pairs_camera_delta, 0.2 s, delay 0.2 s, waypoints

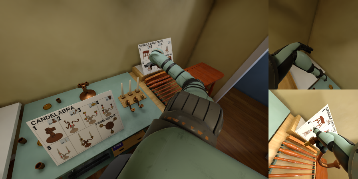R 162 -169 837, 27 61 75, -10 -75 65, 0, tips 50 82 67, 19 38 47, 5 38 45. L -506 62 79, -22 -33 92, 97 -1 23, 81, tips 13 10 103, 18 -89 104, 3 -89 105. Base. Head -54 45. Camera 729, 2 -69 -72

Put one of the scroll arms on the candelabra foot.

R: position x=+1 y=+0 z=-1 rotation rx=+0.1 ry=-0.2 rz=+0.3 thumb thumb_x=+0 thumb_y=+0 thumb_z=+0 index index_x=+1 index_y=+2 index_z=-1 middle middle_x=+0 middle_y=+2 middle_z=-2 | L: position x=+2 y=+0 z=+0 rotation rx=+0.0 ry=-0.1 rz=-0.1 | base forward=-52 left=-59 turn_left=+15.9
